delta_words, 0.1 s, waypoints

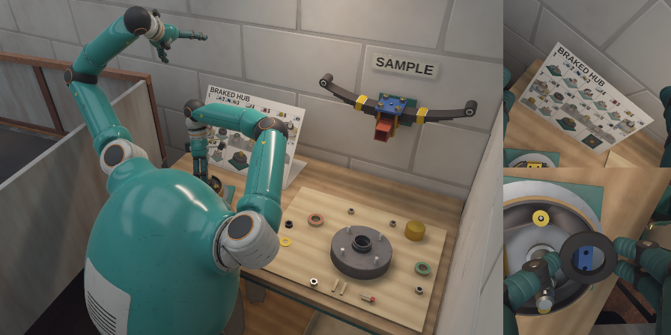R -190 869 1075, 4 95 -31, -2 -31 -95, 44, tips 0 -31 145, 12 30 147, -12 31 147. L -236 502 1296, 34 61 71, 90 -43 -7, 126, tips 0 75 145, 12 -74 147, -12 -74 147. Base. Camera 1010, -2 61 79, 100 4 0

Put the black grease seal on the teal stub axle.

R up 19 near 1 tipaway 4 ccw 7 tipleft 2 close 15t500508498i500495499m500494499 L right 0 B499500500
